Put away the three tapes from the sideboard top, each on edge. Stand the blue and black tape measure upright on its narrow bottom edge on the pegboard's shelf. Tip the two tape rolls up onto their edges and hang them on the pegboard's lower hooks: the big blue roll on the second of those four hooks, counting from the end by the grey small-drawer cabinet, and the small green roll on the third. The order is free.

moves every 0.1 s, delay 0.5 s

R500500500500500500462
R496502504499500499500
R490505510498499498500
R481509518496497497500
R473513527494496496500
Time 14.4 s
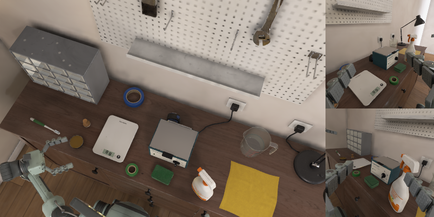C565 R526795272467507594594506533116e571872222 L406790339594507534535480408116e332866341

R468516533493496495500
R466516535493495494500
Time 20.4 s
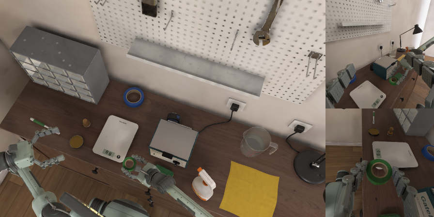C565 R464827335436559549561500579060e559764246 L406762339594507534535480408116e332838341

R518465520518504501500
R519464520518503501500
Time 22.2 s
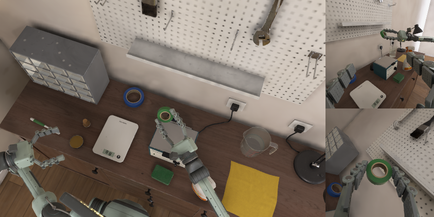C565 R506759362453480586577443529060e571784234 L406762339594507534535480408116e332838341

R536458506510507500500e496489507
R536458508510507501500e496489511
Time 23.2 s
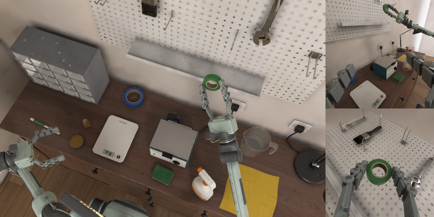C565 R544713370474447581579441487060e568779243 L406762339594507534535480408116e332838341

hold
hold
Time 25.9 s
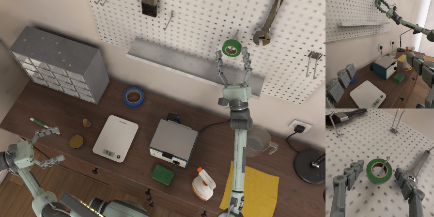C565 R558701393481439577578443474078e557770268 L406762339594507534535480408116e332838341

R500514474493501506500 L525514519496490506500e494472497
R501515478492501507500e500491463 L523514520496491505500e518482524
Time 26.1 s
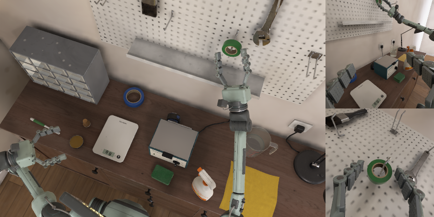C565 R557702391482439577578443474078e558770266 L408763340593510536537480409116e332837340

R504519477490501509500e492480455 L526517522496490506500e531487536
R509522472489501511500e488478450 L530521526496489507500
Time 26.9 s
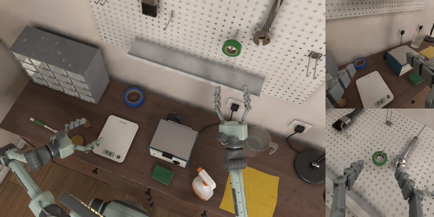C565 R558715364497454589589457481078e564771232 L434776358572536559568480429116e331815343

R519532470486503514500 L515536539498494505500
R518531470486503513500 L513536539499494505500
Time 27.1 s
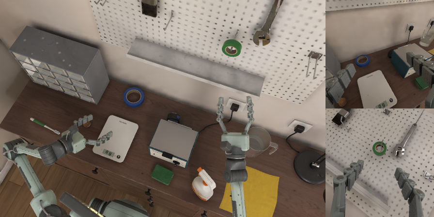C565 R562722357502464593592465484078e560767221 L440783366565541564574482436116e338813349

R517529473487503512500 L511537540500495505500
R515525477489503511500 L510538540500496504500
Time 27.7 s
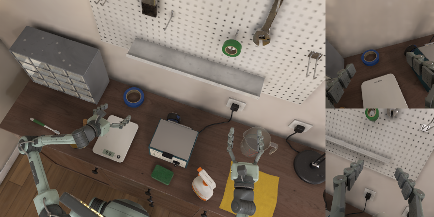C565 R573743337514495599598491485078e545763197 L451806392549552571585490449116e350821356

L505537534500499503500
R500500500 L504532528
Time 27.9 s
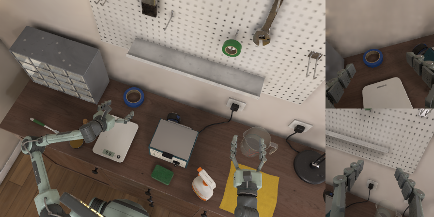C565 R576749332516504599599498484078e541762192 L453814400545553572587493451116e352824357

R500500500 L503524521500500502500
L501517515
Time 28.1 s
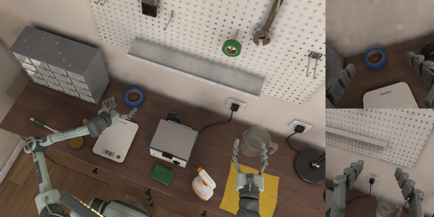C565 R578751330517508598599500483078e539761191 L456825411541555572588496453116e355830357

L501510508
L501504503e499499500
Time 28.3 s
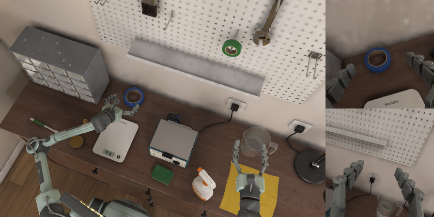C565 R578751329517509598599501483078e539761191 L456831417540556572588498453116e355831357

hold
hold
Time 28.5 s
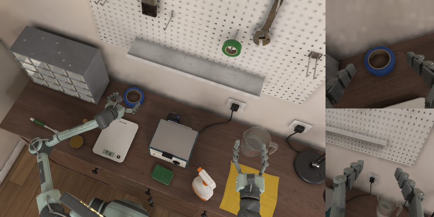C565 R578751329517509598599501483078e538761191 L457838423539557573588499453116e357834357

hold
L501506503
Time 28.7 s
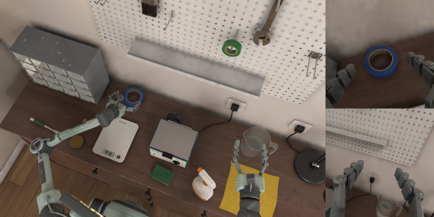C565 R578751329517509598599501483078e539761191 L458841425539557572588500453116e358835357

L502513506
L504520510
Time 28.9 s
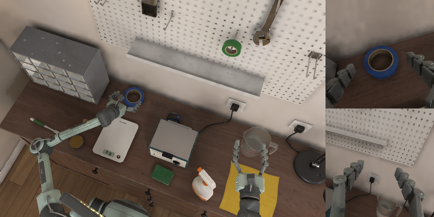C565 R578751329517509598599501483078e538761191 L458841426539557573588500453116e358835357

L505524513
L505522512501500500500
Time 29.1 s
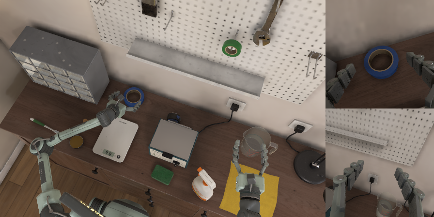C565 R578751329517509598599501483078e538761191 L458841426539557573588500453116e358835357

L505517510
L505512510
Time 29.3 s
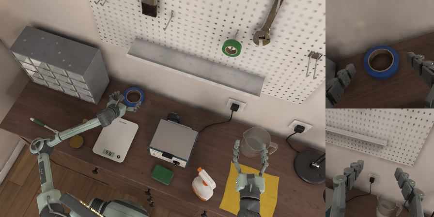C565 R578751329517509598599501483078e538761191 L458844427539557573588500453116e358836357

L505511510
L504509509
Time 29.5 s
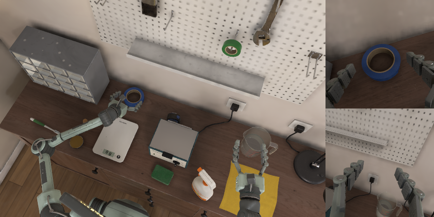C565 R578751329517509598599501483078e538761191 L460849430539557572588500453116e359838357

L504506507
L502502504
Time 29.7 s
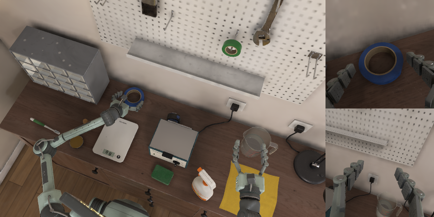C565 R578751330517509598599501483078e538761191 L460853432538557573588500453116e360839357

hold
hold
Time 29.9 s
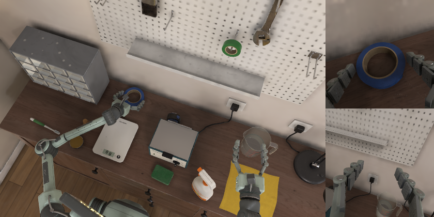C565 R578751329517509598599501483078e538761191 L462856435539557573588500453116e362841357

L500500500500500500478
hold
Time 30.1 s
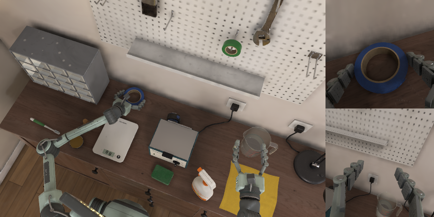C565 R578751329517509598599501483078e538761191 L463857436539557573588500453116e363842357

hold
hold
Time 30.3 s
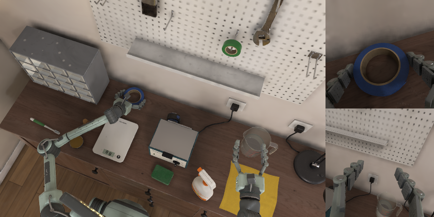C565 R578751329517509598599500483078e538761191 L463857437539557573588500453116e364842358

hold
hold
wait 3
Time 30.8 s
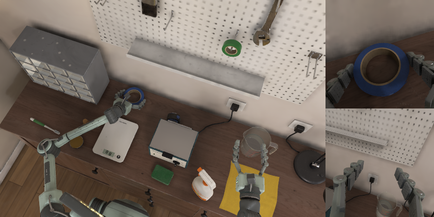C565 R578751329517509598599501483078e538761191 L463857437538557573588500453116e364842358

hold
L500490500
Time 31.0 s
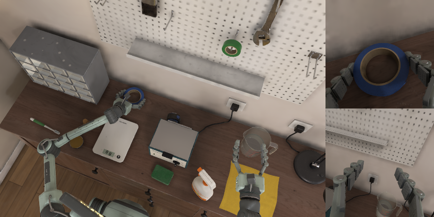C565 R578751329517509598599501483078e538761191 L463857437538557573588500453108e364842358

L500478498501500500500
L501464493505502500500
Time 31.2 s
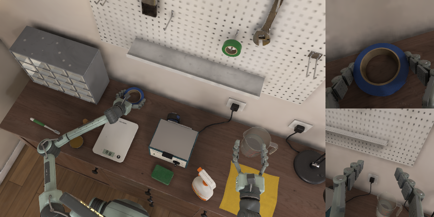C565 R578751329517509598599501483078e538761191 L463857437539557573588500453107e364842358

L502454488510504500500e491485501
L503449484512506500500
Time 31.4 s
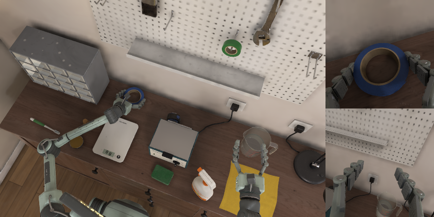C565 R578751329517509598599501483078e538761191 L463857437539557573588500453107e364842358

L504448481513506500500
L504449481513506500500
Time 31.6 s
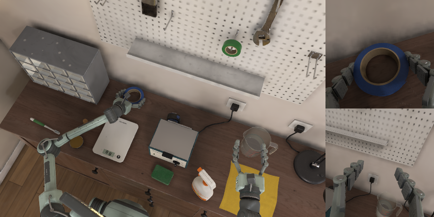C565 R578751330517509598599501483078e538761191 L463854437539556573588500453107e364841358

L505450480513506500500
L505450479513506500500
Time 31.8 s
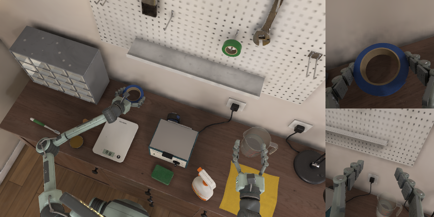C565 R578751330517509598599501483078e538761191 L463846435540552575587503451107e363839358

L506450478514506500500e496484501
L507450478514506500500
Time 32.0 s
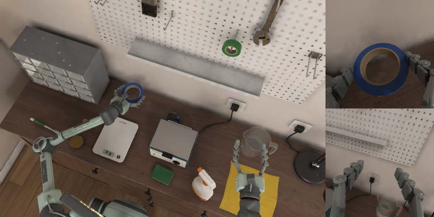C565 R578751329517509598599501483078e539761191 L464834431544545578585508448107e361835358

L508450479513506500500
L508450479513506499500
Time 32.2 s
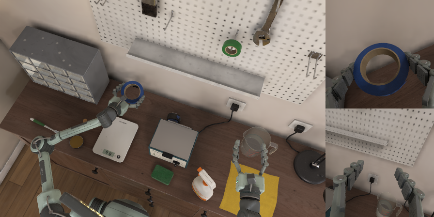C565 R578751330517509598599501483078e539761191 L465823426547537580583513445107e359833358

L509450479514506499500
L510449481514506499500e502483502
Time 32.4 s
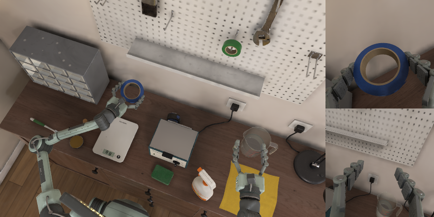C565 R578751330517509598599501483078e539761191 L466812421551529581580519443107e358830359

L511450482514506499500e506483503
L511450482514506499500e507485503
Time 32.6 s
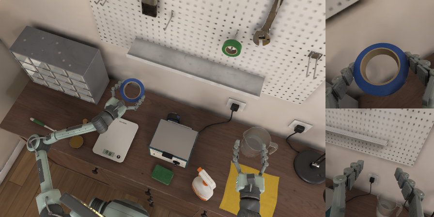C565 R578751329517509598599501483078e538761191 L467800416555520581577525442107e358827359

L511450484514506499500
L512447486514505499500
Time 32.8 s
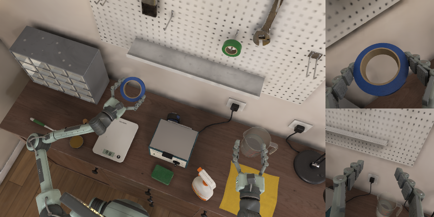C565 R578751329517509598599501483078e538761191 L469789412558511580575530441107e358824359

L513448487514505499500
L515448489514505498500e513482503
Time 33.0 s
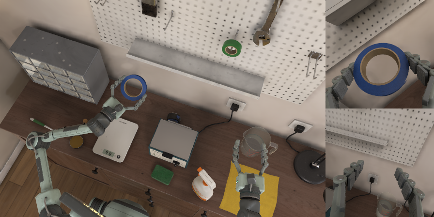C565 R578751330517509598599501483078e539761191 L471778408562502578573536442107e359820360

L515449491514505498500
L516448493515505498500
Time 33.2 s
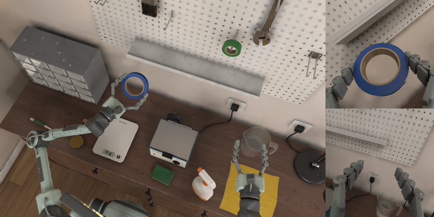C565 R578751330517509598599501483078e538761191 L474767404566494575570542442107e361817361

L516448495515505498500
L518449498514505498500e518479500
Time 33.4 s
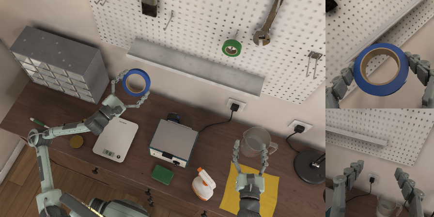C565 R578751329517509598599500483078e538761191 L477755400568485572568548445107e364813362

L519450501514504497500e521478499
L520451504515504497500
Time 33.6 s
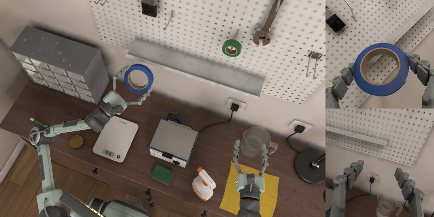C565 R578751330517509598599501483078e538761191 L480743398571477567567553447107e367808362

L521454507515504498500
L518460508512504497500
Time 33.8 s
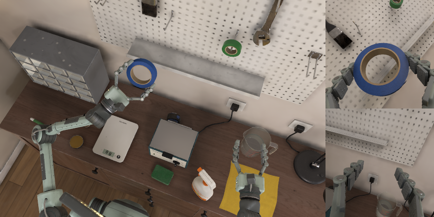C565 R578751329517509598599501483078e538761191 L484732397573469561565558451107e371804363

L515468508510503497500
L511478507507502498500
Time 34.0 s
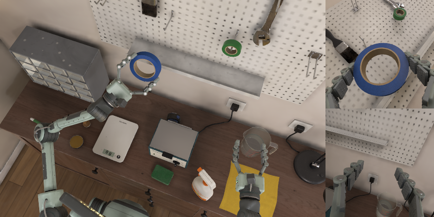C565 R578751329517509598599500483078e538761191 L489717397575460553565562456107e378797362

L507487505504501499500
L503494502502500500500
